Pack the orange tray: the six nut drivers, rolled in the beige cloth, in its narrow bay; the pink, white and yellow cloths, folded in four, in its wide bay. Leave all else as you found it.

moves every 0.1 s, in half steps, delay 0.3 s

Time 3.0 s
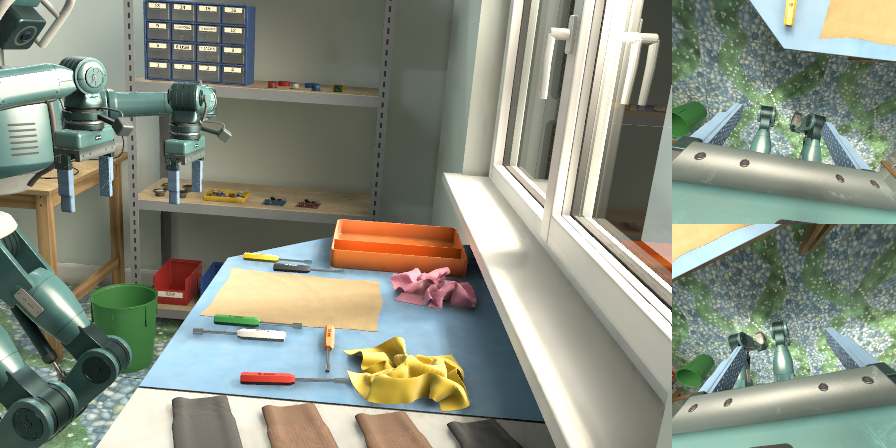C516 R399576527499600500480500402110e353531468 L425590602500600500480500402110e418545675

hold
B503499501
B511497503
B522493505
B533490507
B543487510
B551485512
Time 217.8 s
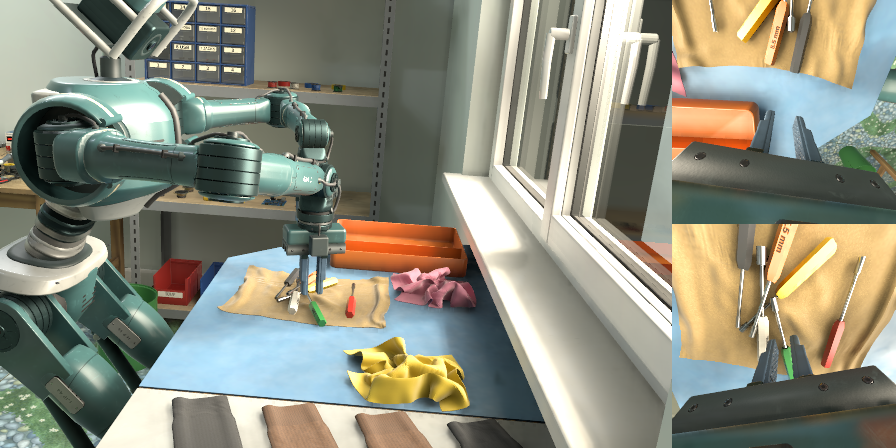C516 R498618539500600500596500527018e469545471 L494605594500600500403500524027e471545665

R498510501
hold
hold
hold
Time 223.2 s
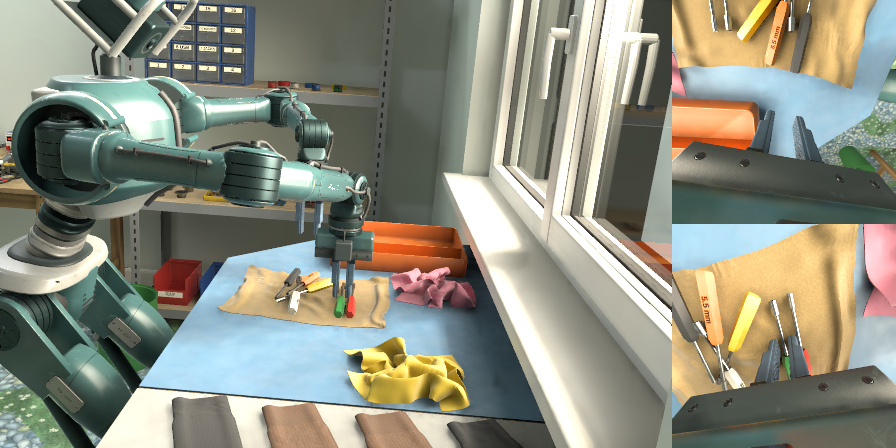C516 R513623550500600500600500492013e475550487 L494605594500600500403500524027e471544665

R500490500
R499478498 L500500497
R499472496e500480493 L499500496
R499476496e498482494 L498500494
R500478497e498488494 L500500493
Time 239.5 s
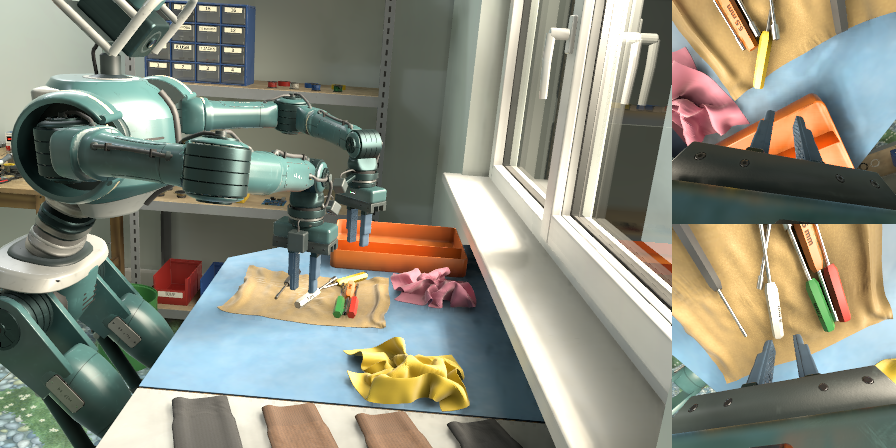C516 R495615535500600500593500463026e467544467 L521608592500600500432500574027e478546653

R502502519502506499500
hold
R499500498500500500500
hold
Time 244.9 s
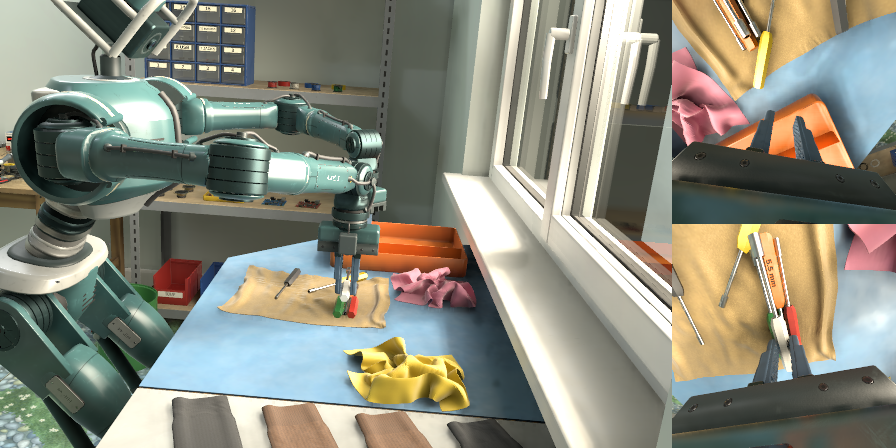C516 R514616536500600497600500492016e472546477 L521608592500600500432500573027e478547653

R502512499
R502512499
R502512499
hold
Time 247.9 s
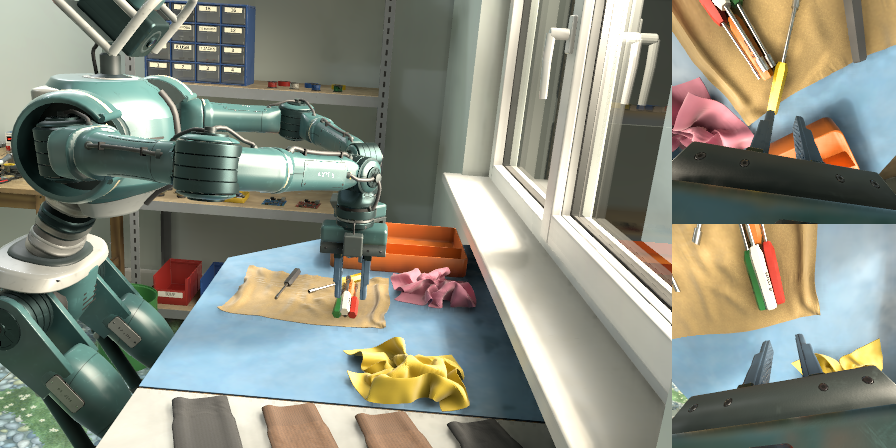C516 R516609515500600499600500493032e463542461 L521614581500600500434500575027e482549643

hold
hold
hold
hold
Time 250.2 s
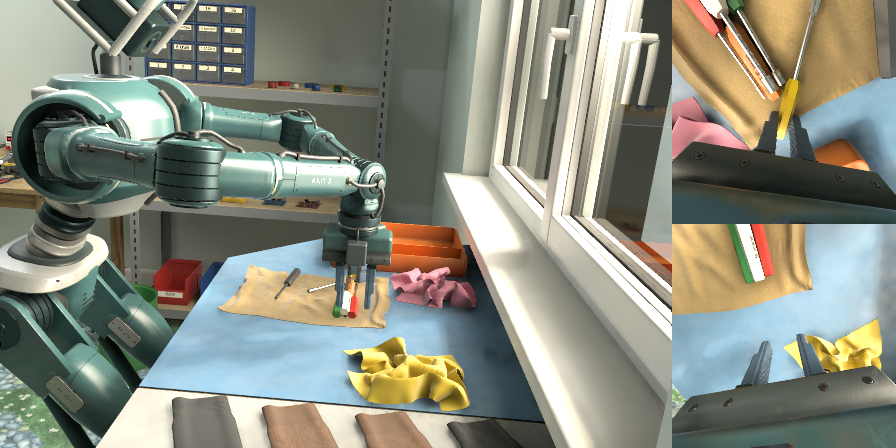C516 R517608504500600501600500493035e459543456 L521623575500600500435500576016e483554638

L497476502
L494480502e499486506
L493484500500498500500e499482506
Re499504498 L492490496500492500500e500490503
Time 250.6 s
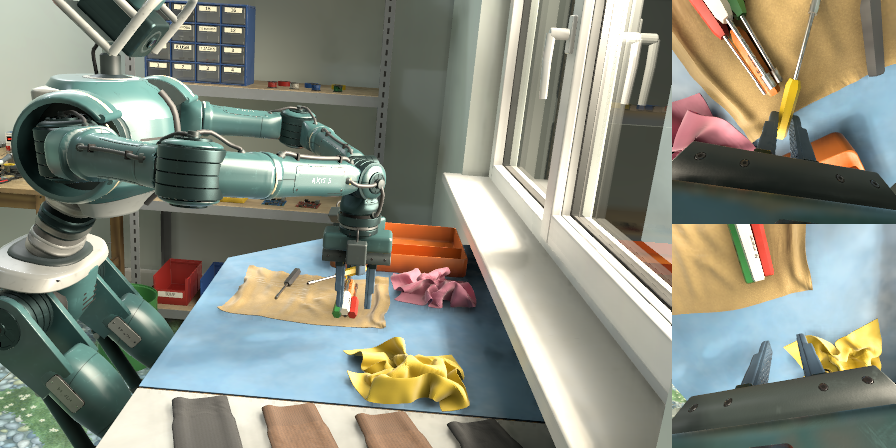C516 R517608504500600501600500493035e459543456 L520619576500600500435500576016e483552639

L490496493500486500500
L488498487498478501500
L484500482498470501500
L483498481500466500500
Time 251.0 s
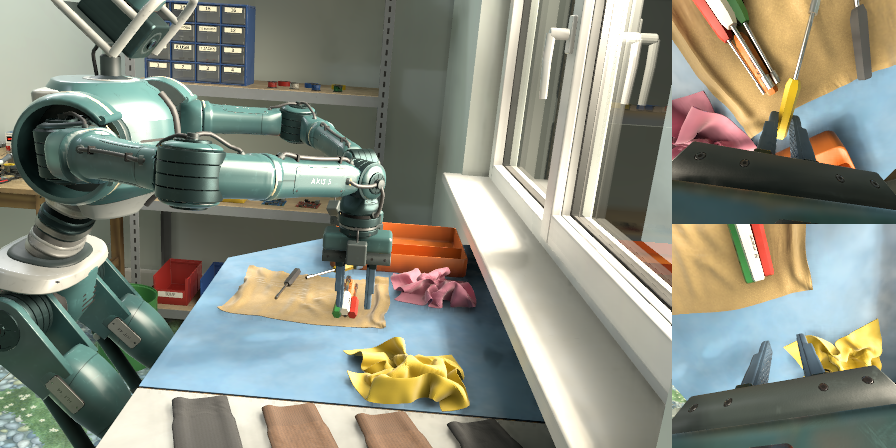C516 R517608504500600501600500493035e459544456 L519616576500600500432500573016e483550640

L483498481500466500500
L484500479500466500500
L484500479500466500500
L484500479500464500500
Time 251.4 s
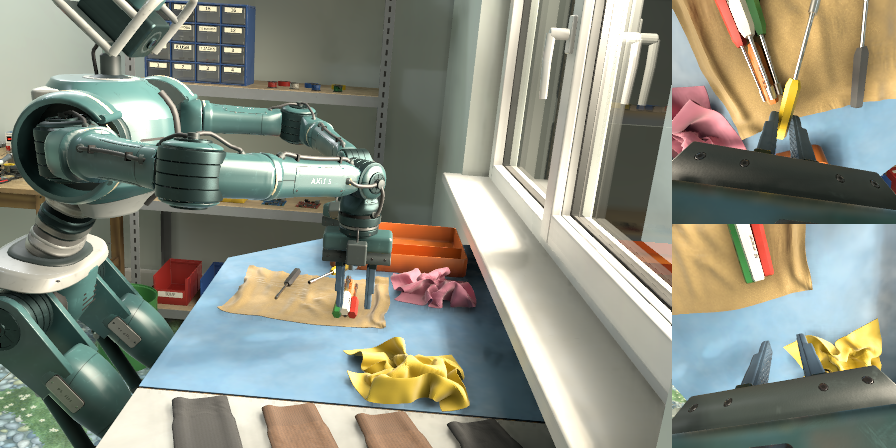C516 R517609504500600501600500493035e459544456 L515615572500600500417500556016e483550639

L484500479500464500500e503496485
L484500479498466501500e503494488
L485500481498470501500
L488500484500474500500
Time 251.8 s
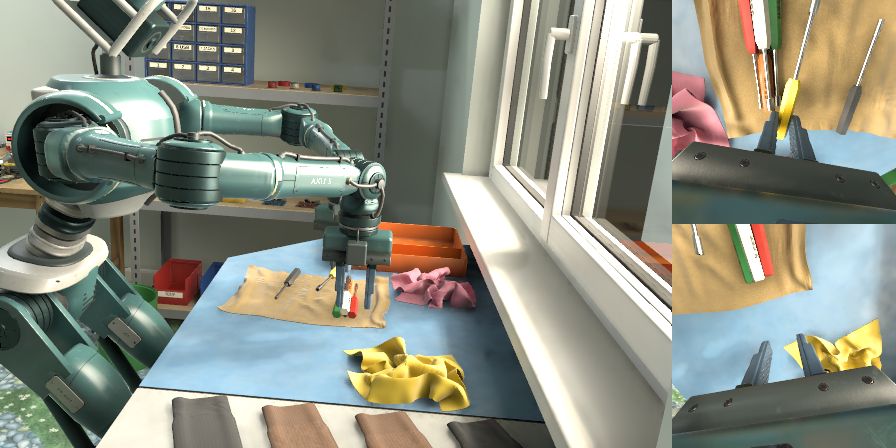C516 R517608504500600501600500493035e459544456 L512616567500600500405500531016e484550636

L492498486500482500500
L496504491500490500500
L501510494
L503514498
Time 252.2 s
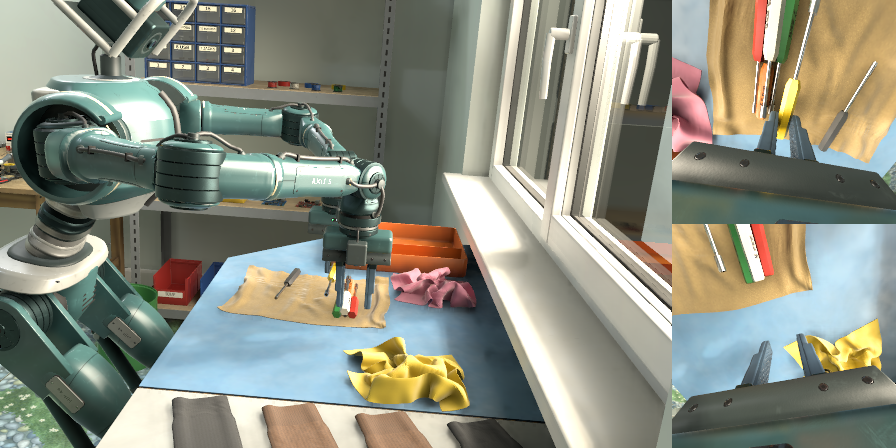C516 R517608504500600501600500493035e459544456 L509615563500600500401500510016e484550634

L502516499
L502516499
L503516498
hold
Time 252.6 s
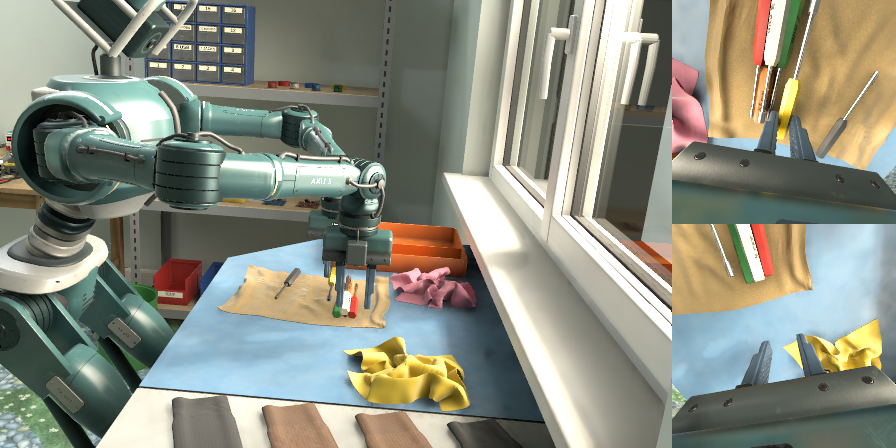C516 R517608504500600501600500493035e459544456 L509618562500600500400500507016e485551632

hold
L500500500
hold
L500500500500500500510
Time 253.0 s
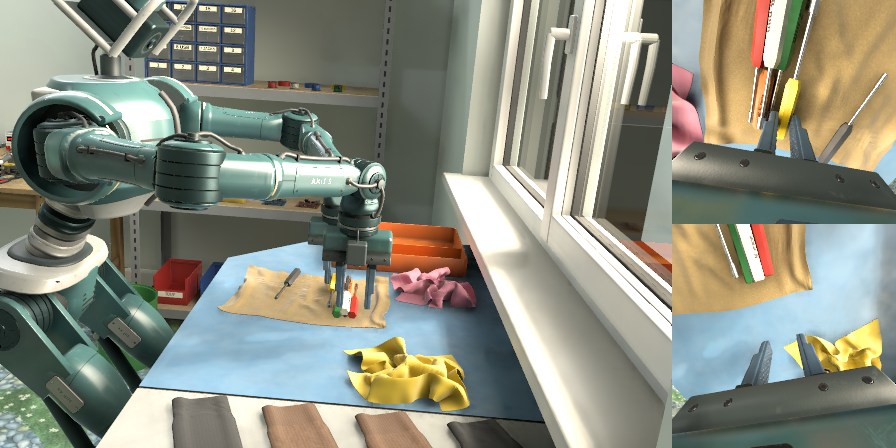C516 R517609504500600501600500493035e459544456 L509620562500600500400500507016e485553631

L500500500500500500506
hold
hold
hold
hold
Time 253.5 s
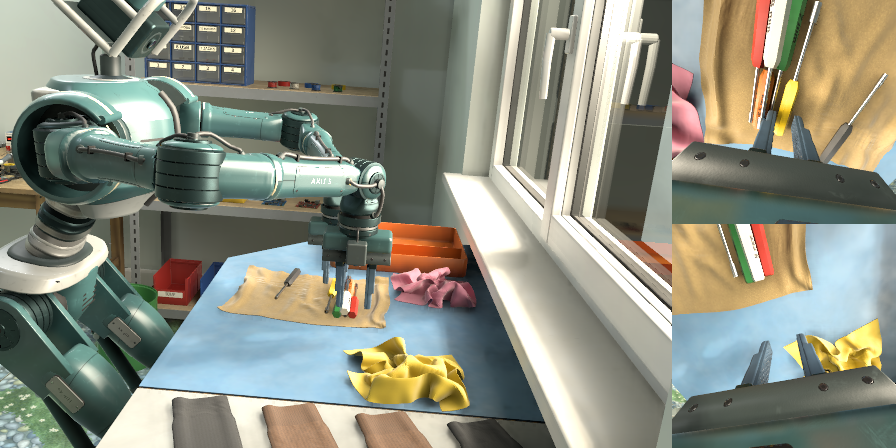C516 R517608504500600501600500493035e459544456 L509620562500600500400500507022e485553631

L498490501
L498478501
L497474502
L495478504
L495484504
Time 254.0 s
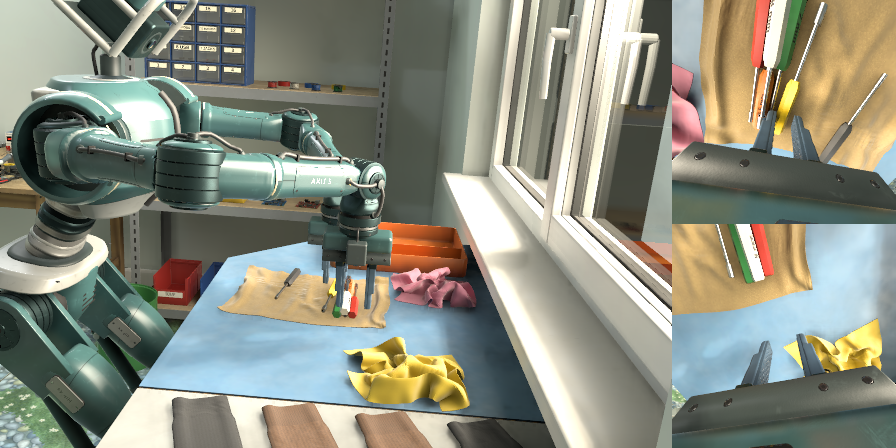C516 R517609504500600501600500493035e459544456 L509620562500600500400500507022e485552632

L494488505500500500503
L487494510500502500500
L483498513
L477502520500504500500
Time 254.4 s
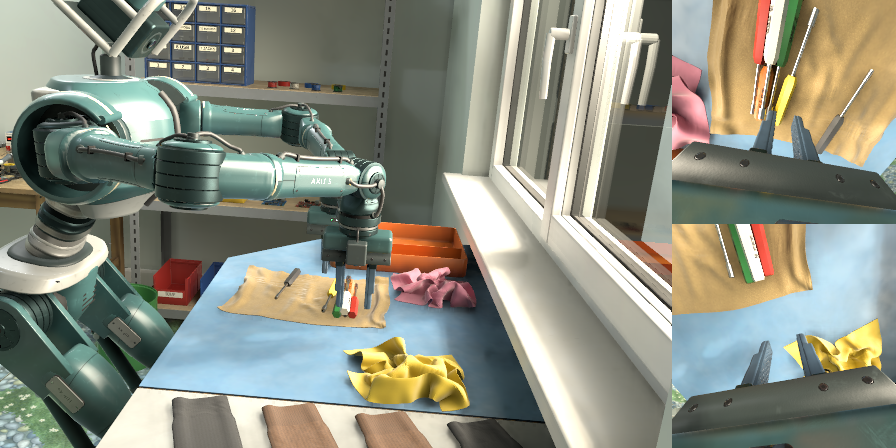C516 R517608504500600501600500493035e459544456 L508615563500600500400500508022e484550633

L473504523500506500500
L469504526501506502500e493492528
Re501492502 L466506528501508502500
L463506533500508500500
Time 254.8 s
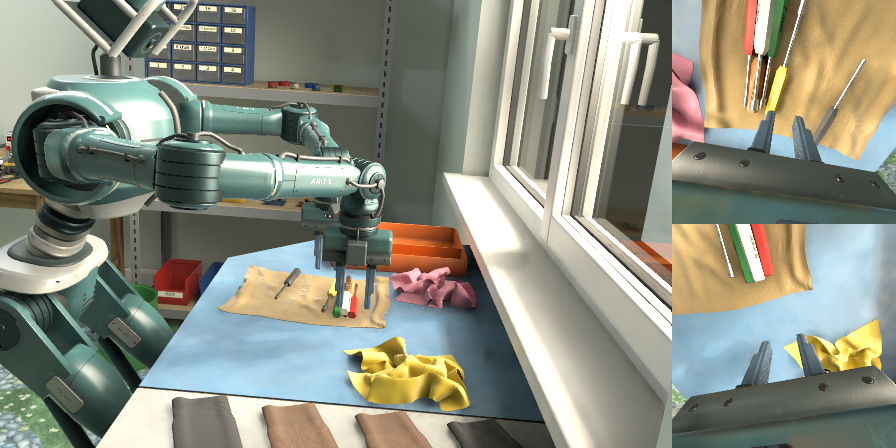C516 R517609504500600501600500493035e459544456 L504614566500600500400500509025e484550637

L459508536500508500503
L458512537500510500500
R500500500 L458512534500510500500
L474506522
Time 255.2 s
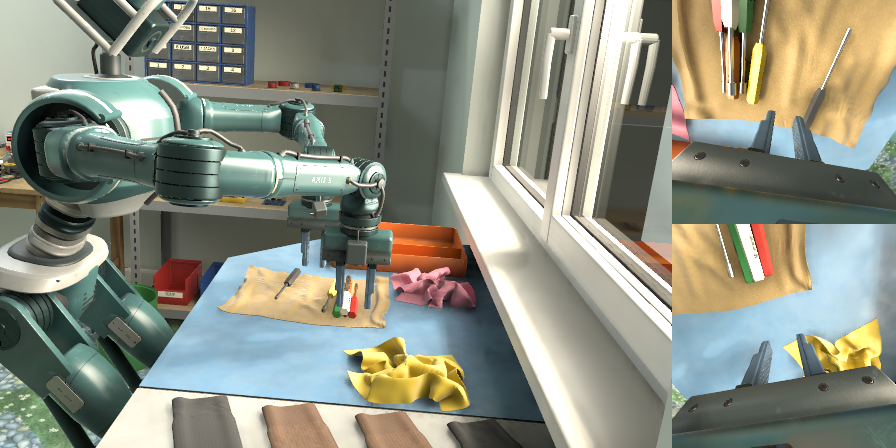C516 R517608504500600501600500493035e459543456 L497615572500600500401500515025e482548644

hold
L500500500
hold
hold
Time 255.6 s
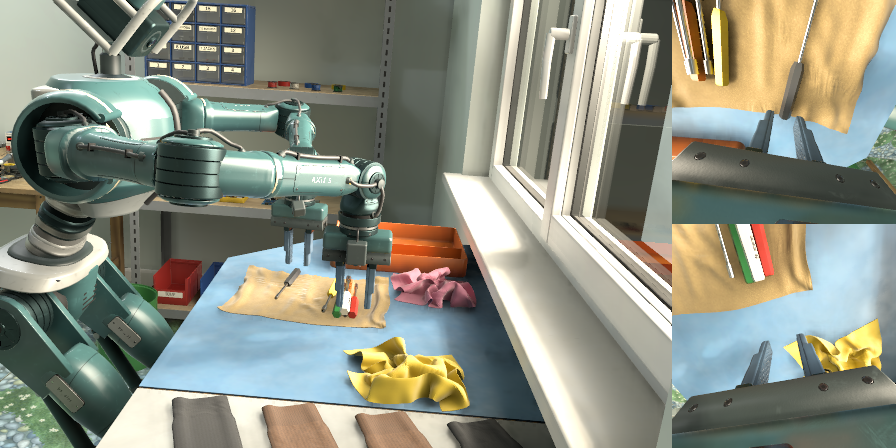C516 R517608504500600501600500493035e459543456 L489617579500600500402501521028e479549652

L500508500
L500516500
L499520498
L499520498
L500518500
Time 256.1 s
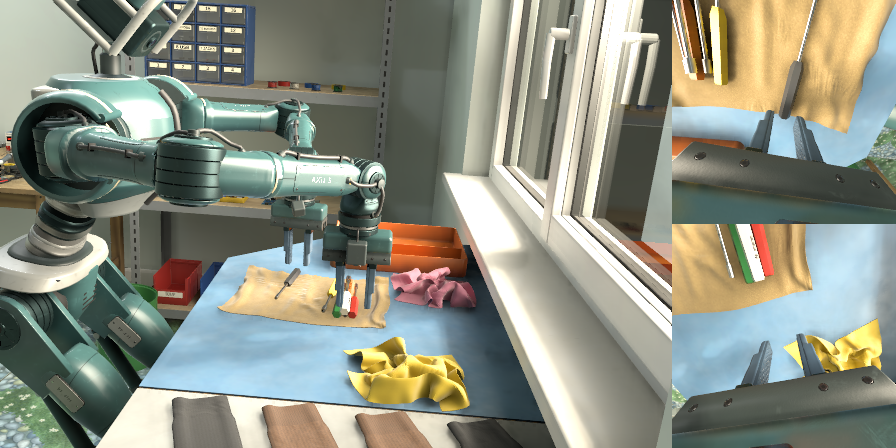C516 R517608504500600501600500493035e459543456 L489618579500600500402500521028e479550652

L500516500
L500510500
L500504500
hold
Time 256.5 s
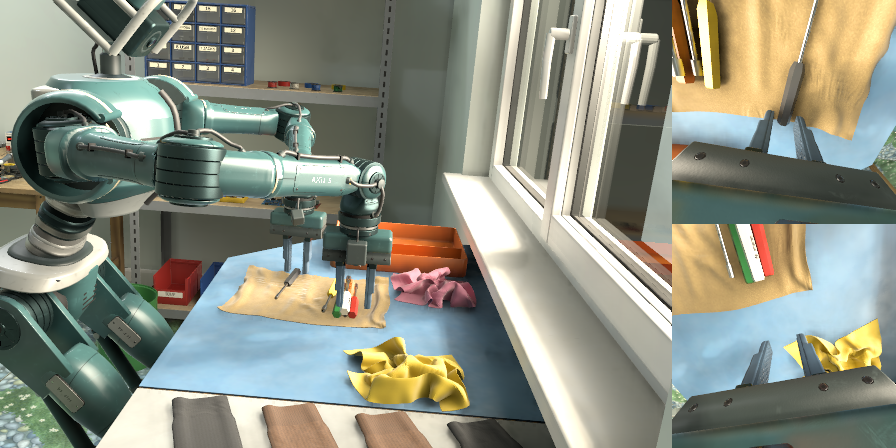C516 R517608504500600501600500493035e459543456 L489622579500600500402500521028e479552651

hold
L500500500500500500490
L500500500500500500490
L500500500500500500490
L500500500500500500482
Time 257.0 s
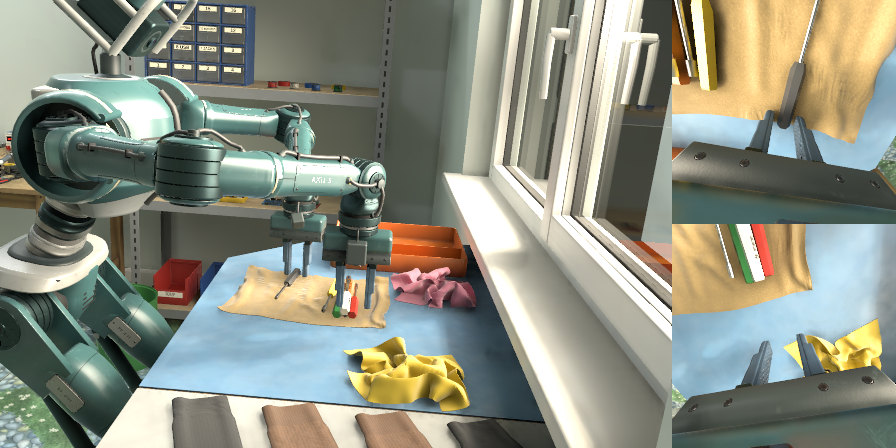C516 R517608504500600501600500493035e459543456 L489623579500600500402500521028e479553651

hold
hold
hold
hold
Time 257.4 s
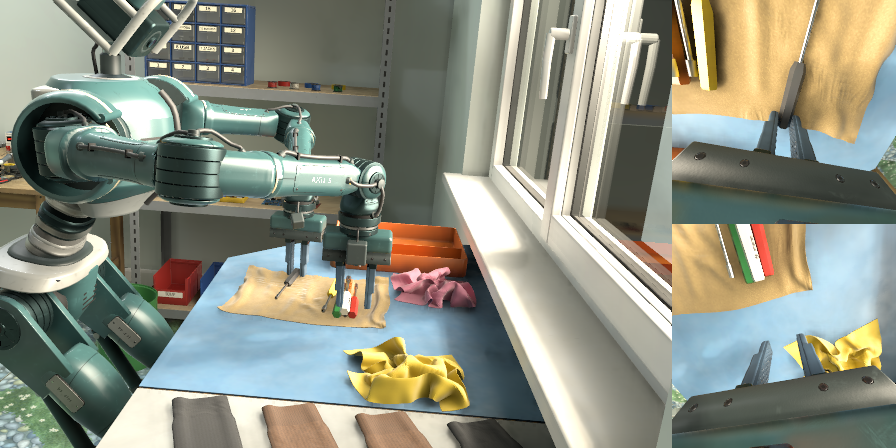C516 R517608504500600501600500493035e459543456 L489623579500600500402500521017e479553651

L500486500
L503472500
L503470500
L503472500
L504476499
L509480498
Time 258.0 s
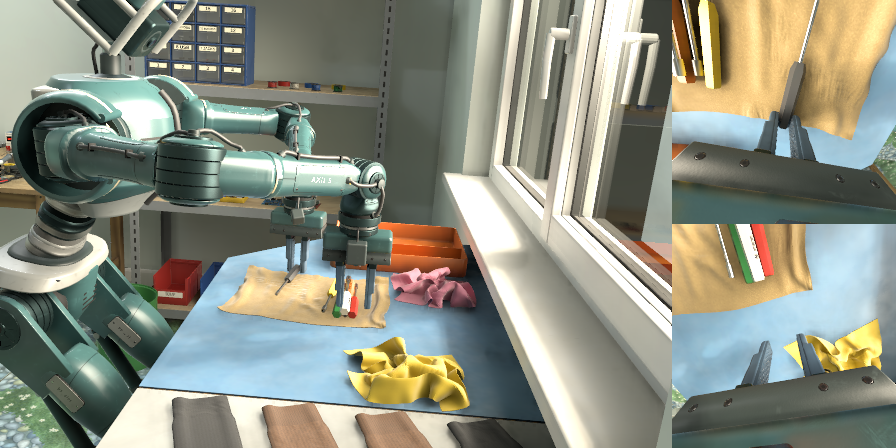C516 R517608504500600501600500493035e459543456 L489620579500600500402500521016e479551652

L518488494
L526492488500498500500
L537494482500496500500
L543494477500496500500
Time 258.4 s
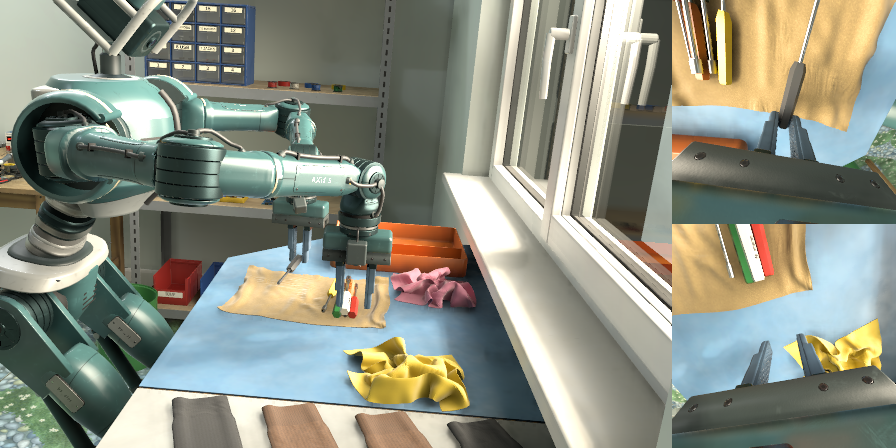C516 R517608504500600501600500493035e459543456 L490616579500600500402500521016e479549652

L549496475500496500500
L551496474500496500500
L549496475500496500500
L545498476499496498500e510492467
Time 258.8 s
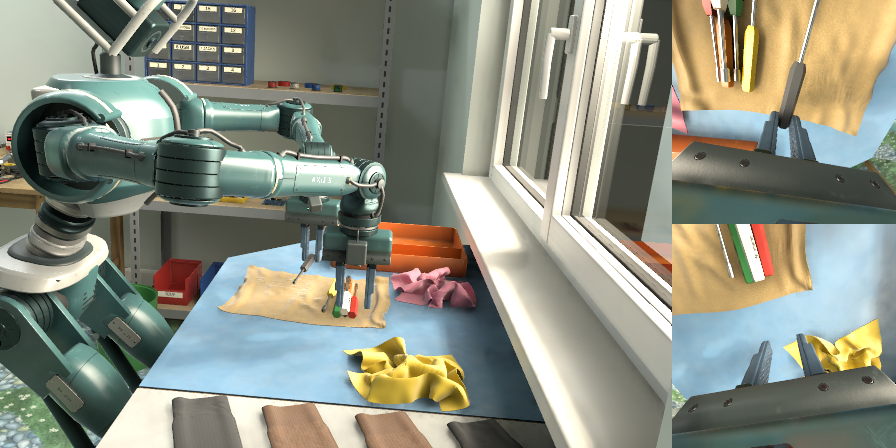C516 R517608504500600501600500493035e459543456 L496614576500600500402500519016e481549647

L538498481e508492471
L529498485499498498500e506500475
L517504492500498500500
L508510497
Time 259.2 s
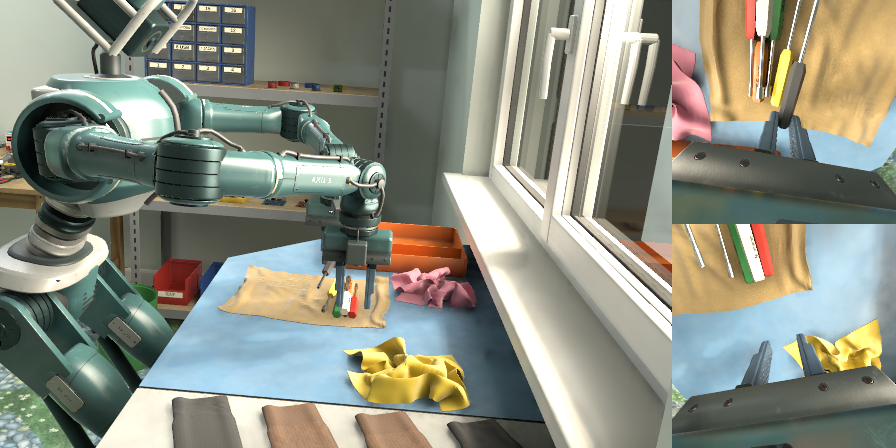C516 R517608504500600501600500493035e459543456 L507613570499600500401499516016e483548639

L504516499
L503520500
L501524502
L501524502
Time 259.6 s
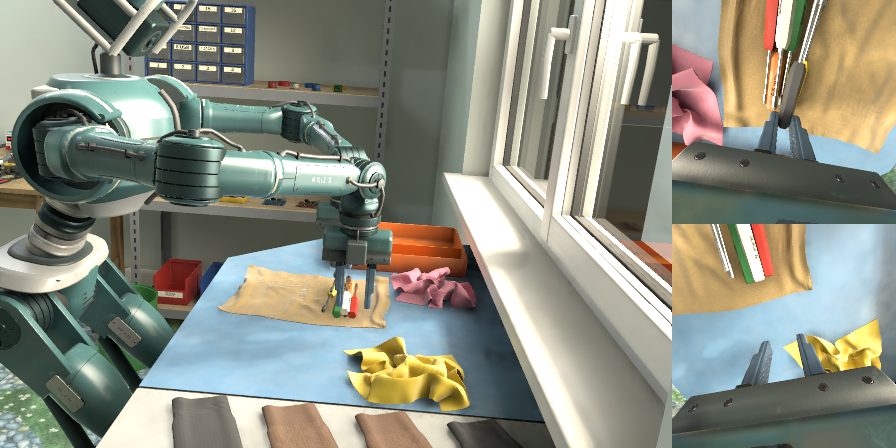C516 R517608504500600501600500493035e459543456 L513614567500600500401500514016e484549635

L500514500
hold
hold
L497504500
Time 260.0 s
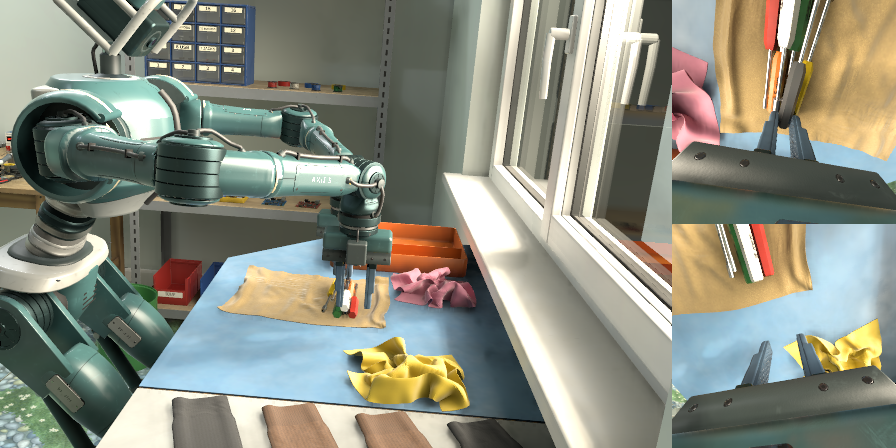C516 R517608504500600501600500493035e459543456 L514618568501600500401501514016e484551635

L497500500
L498498501
hold
L500500500
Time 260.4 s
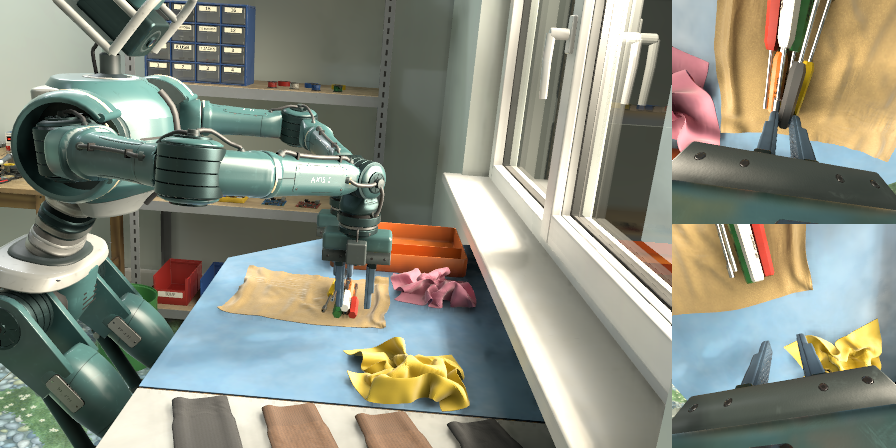C516 R517608504500600501600500493035e459543456 L513618568501600500401501514016e484551635

hold
hold
hold
L500500500500500500510
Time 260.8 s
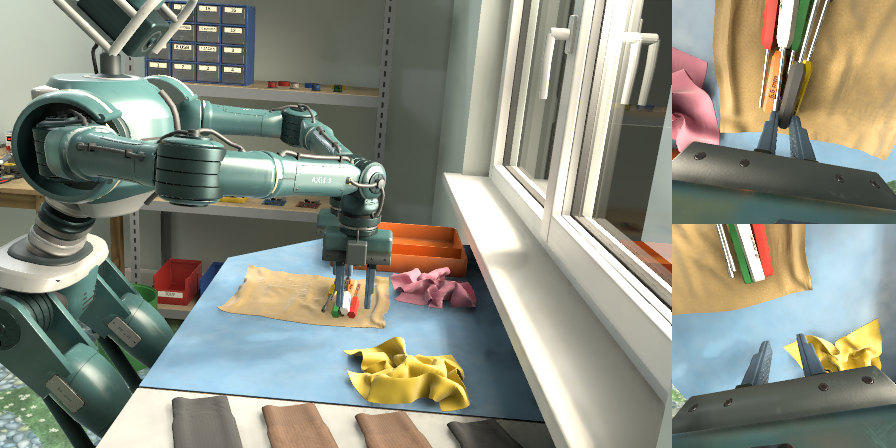C516 R517608504500600501600500493035e459543456 L513618568500600500401500514016e484551635

L500500500500500500507
hold
hold
hold
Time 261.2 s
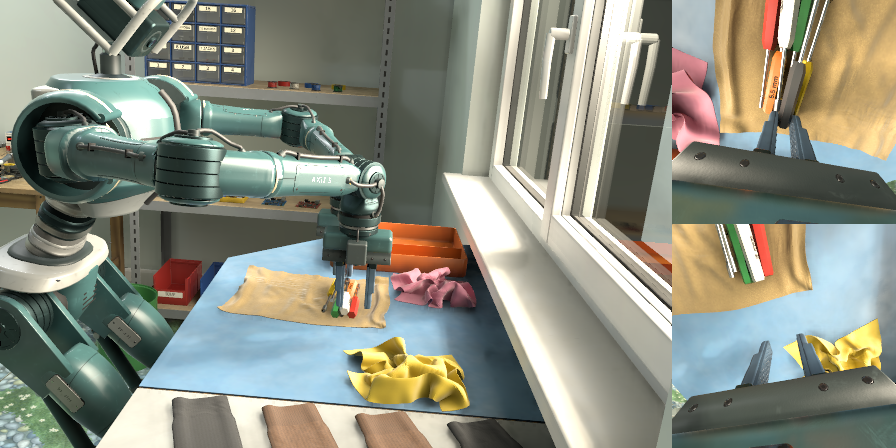C516 R517608504500600501600500493035e459543456 L513618568500600500401500514021e484551635

hold
hold
R503502508 L501488502
R507502512 L502478503
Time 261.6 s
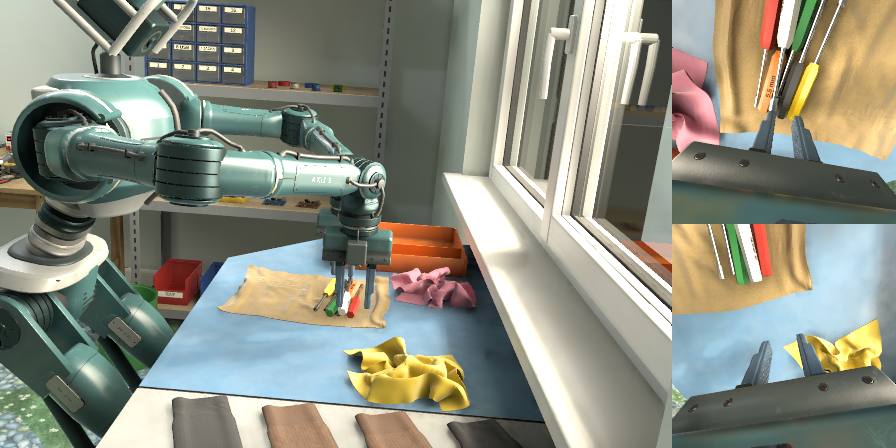C516 R517608504500600501600500493035e459543456 L513618567500600500401500514023e484551635

R509504516 L504474505
R509504518 L504478505500500500503
R511504522 L505482504
R513504520 L508486504
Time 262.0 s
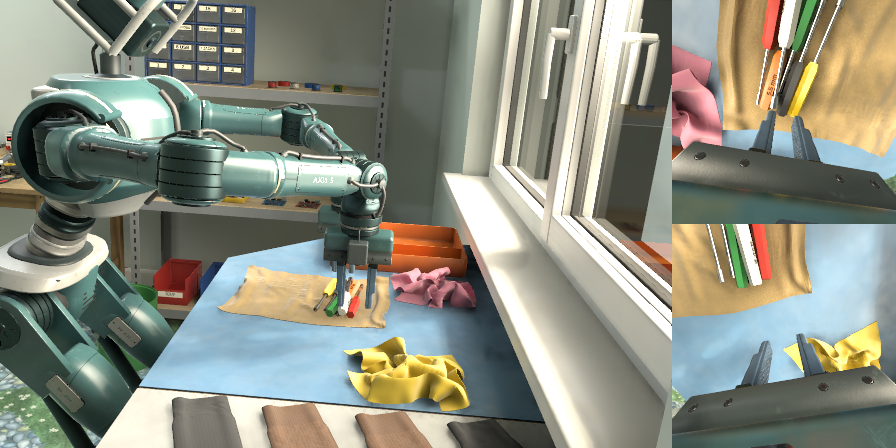C516 R518609506500600501600500493035e460543457 L514615568500600500401500514023e484550635

R511504522 L512492506
R511506522 L515498506
R513506523 L520502507500498500500
R513504523 L525502506500496500504
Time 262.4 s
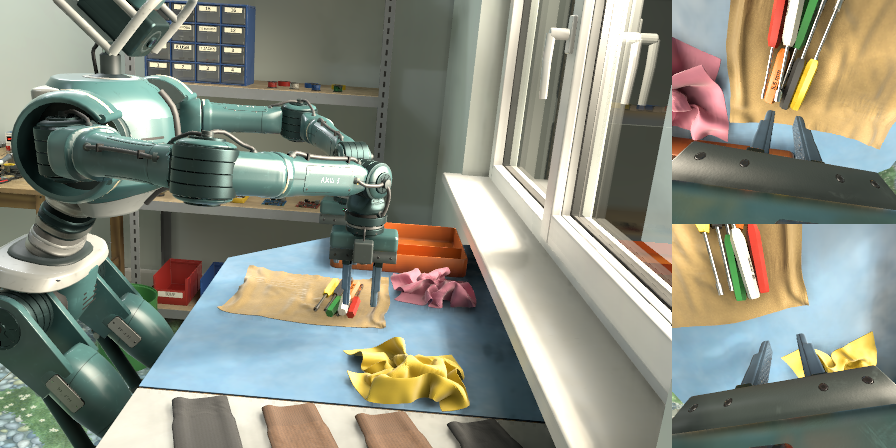C516 R520610510500600501600500493035e463544461 L515611569500600500401500514026e484548636

R513504523 L528502507500496500500
R513504520 L530502507500496500500
R512504519 L533502507500496500500
R509504518 L536502508500496500504
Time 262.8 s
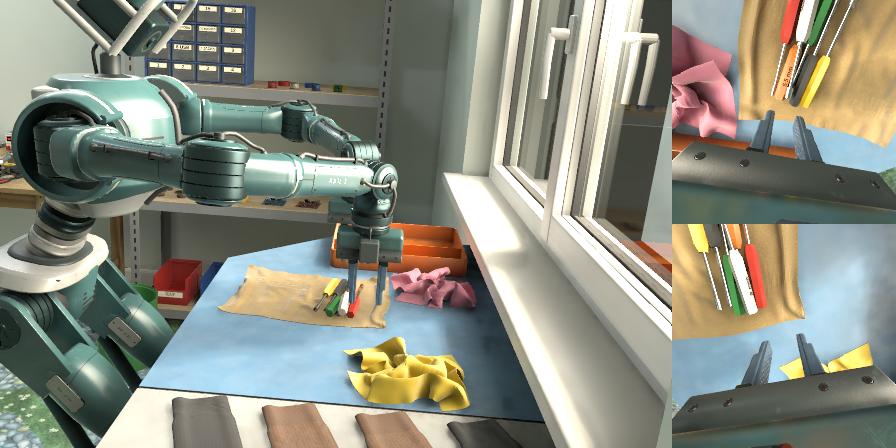C516 R523611515500600501600500493035e466545466 L519611570500600500401500513030e484548635

R509504516 L538504507500496500500
R508504514 L536504508500496500500e502498483
R504502509 L522504506
L507500502499498498500
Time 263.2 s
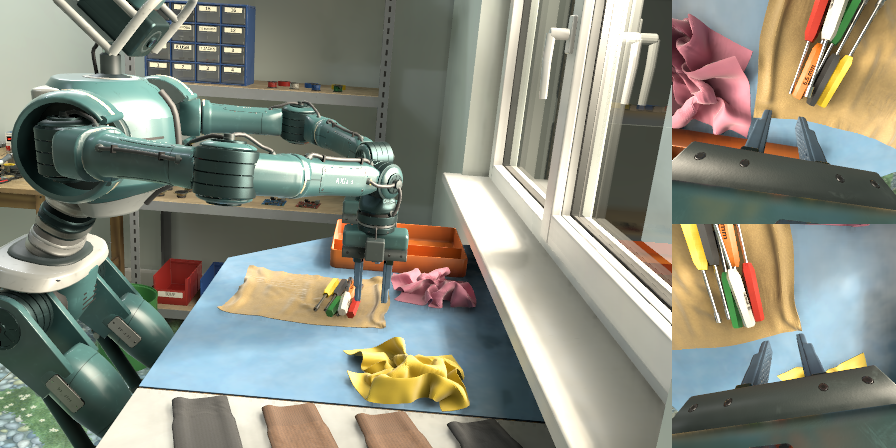C516 R525612519500600501600500493035e469546470 L527611572500600500400500510034e484549633

hold
hold
R500508500 L502508499
R500516500 L502516499
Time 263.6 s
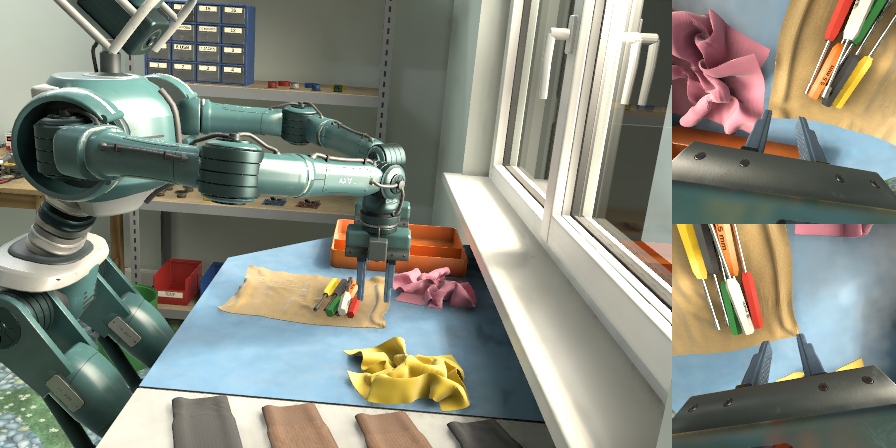C516 R526612521500600501600500493035e470546472 L532612573500600500400500508034e485549630

R500522500 L500522500
R500522500 L501522502
R500524500 L503524500
R503526500 L503526500
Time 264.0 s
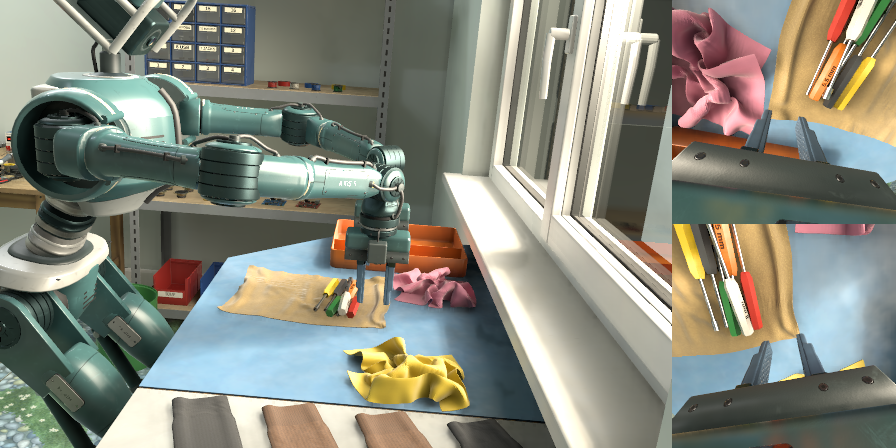C516 R526614521500600501600500493035e470547472 L532614573500600500400500507034e485550630

R503524500 L501526502
R500524500 L501522502
R500520500 L502520499
R500516500 L502518499
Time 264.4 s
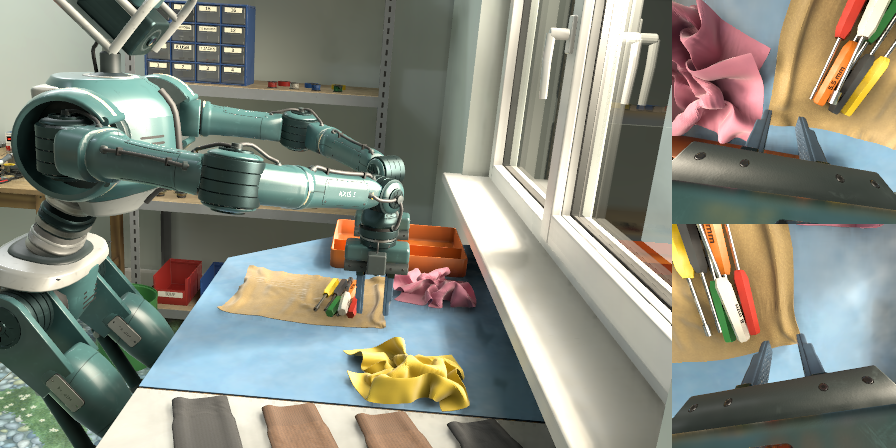C516 R526619521500600501600500493035e470549473 L532619573500600500400500508034e485553630

R500510500
R500504500500500500497 L500502500
R500500500500500500496
hold
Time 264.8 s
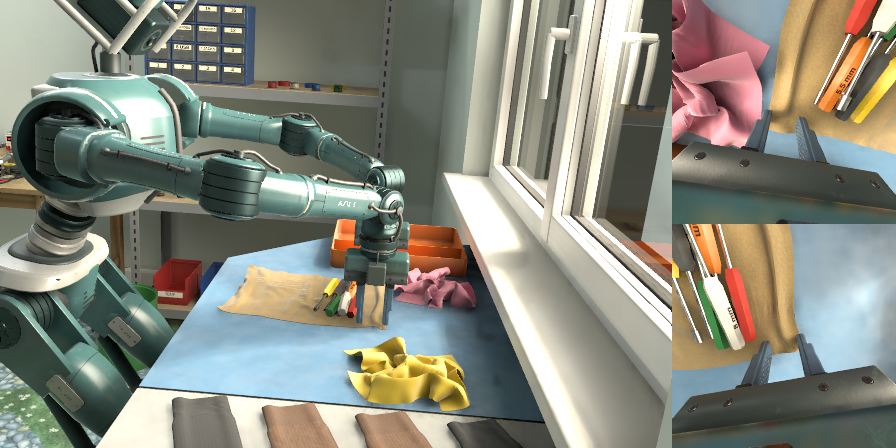C516 R526624521500600501600500493035e470552473 L532624573500600500400500507034e485555629

R500500500500500500503
hold
hold
R500500500500500500495 L500500500500500500495
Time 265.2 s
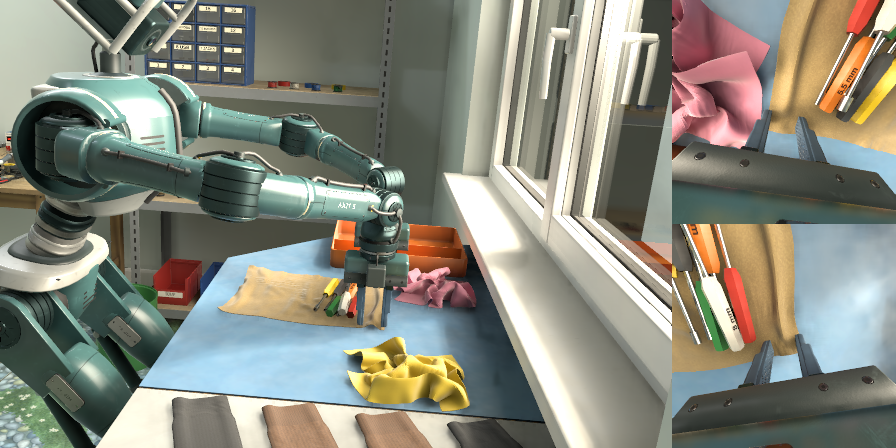C516 R526624521500600501600500493031e470552474 L532624573500600500400500508034e485556629

R498500501500500500490 L497500500500500500490
R497500500
R497500500500500500496 L498500501500500500494
L498500501
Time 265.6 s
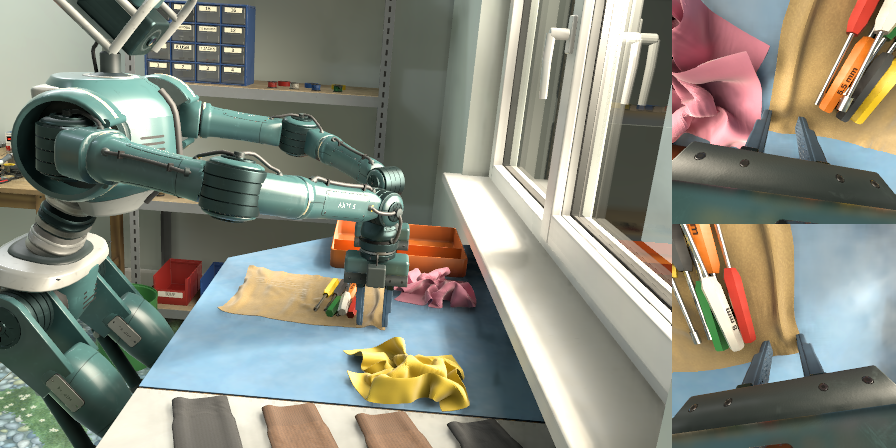C516 R526624521500600501600500493030e470552474 L532624573500600500400500508034e485556629

R497500500500500500495 L498500501500500500496
L497500500
R497500500500500500495 L497500500500500500495
hold
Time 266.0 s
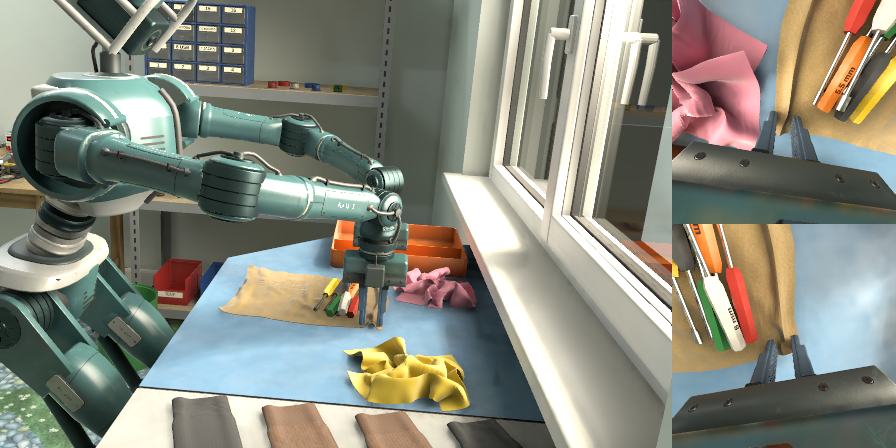C516 R526624521500600501600500493021e470552473 L532624573500600500400500508020e485556629

R498500501500500500497 L498500501500500500497
R498500501
R497500500 L497500500
hold
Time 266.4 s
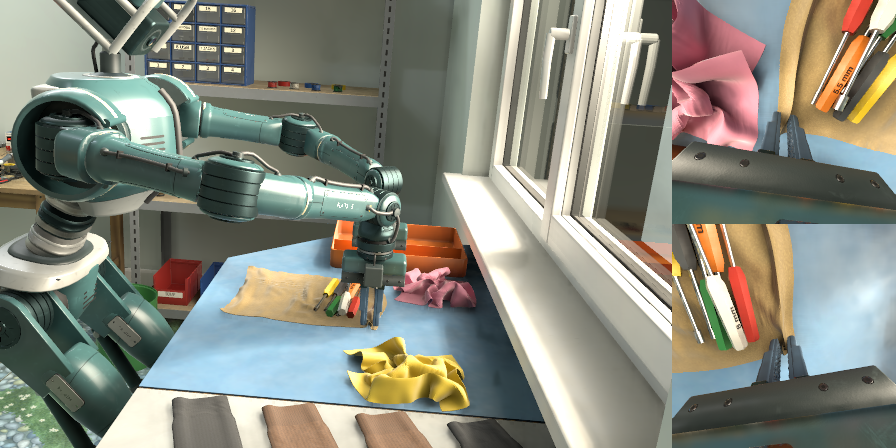C516 R525624521500600501600500493011e470552473 L531624573500600500400500508011e484556630

hold
R500500500500500500495 L501500502500500500495
R500500500500500500495
L498500501
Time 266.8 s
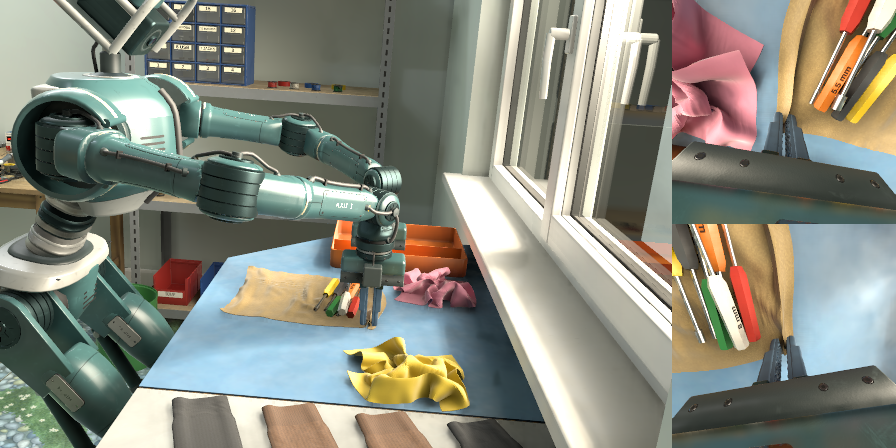C516 R525624521500600501600500493009e470552472 L531624573500600500400500508006e484555630

hold
hold
hold
hold
